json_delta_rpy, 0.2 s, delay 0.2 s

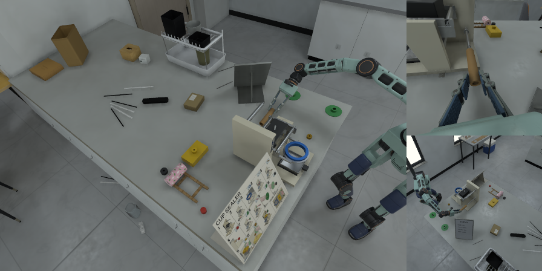R 440 -560 107, 78 29 -56, 49 -83 26, 28. Base. Camera 1095 334 1243, -13 -61 -78, -93 35 -11

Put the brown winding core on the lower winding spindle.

{"arm": {"position": {"x": 9.9, "y": 5.4, "z": -0.1}, "grip": 0.10}}
